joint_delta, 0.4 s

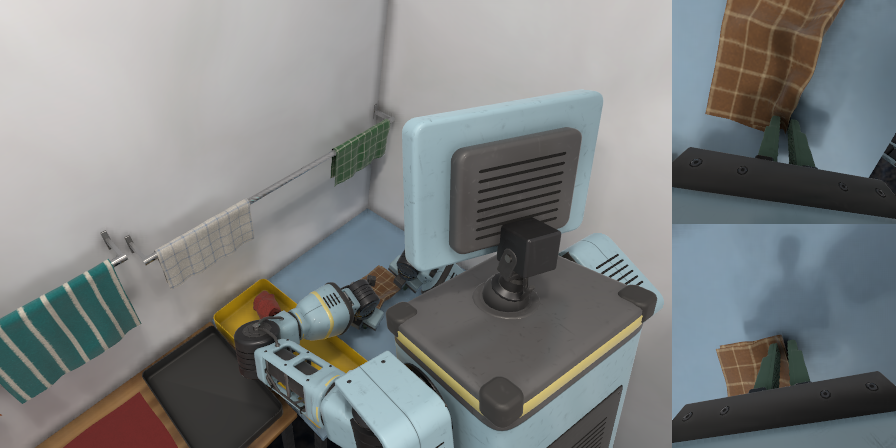R joints 36 10 -29 104 0 -107 -77, 466 -185 17, 25 -20 -95, -95 -25 -20, 12. L joints 86 21 -100 103 54 -66 26, 415 8 15, 17 -20 -96, -89 -44 -6, 13. Torso joints 464. Base. Camera -122 456 1099, 60 -39 -70, -52 -85 2

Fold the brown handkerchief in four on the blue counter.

R499500499502500499500493 L499501500498494501503494 B500500500
